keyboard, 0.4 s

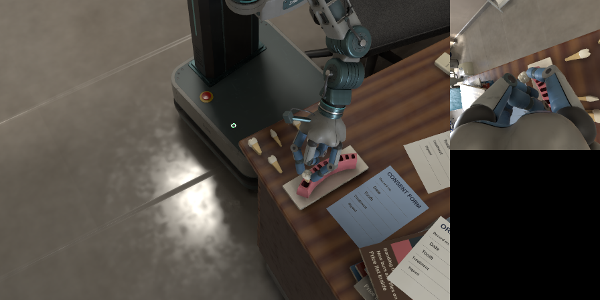R 146 1621 821, -28 80 -53, 51 59 63, 0, tips 0 22 128, 18 0 160, 0 -18 96, -18 0 160. Base. Camera 1737, -3 88 48, 100 3 0

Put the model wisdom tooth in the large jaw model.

> a1 f9 i2 q4 j4
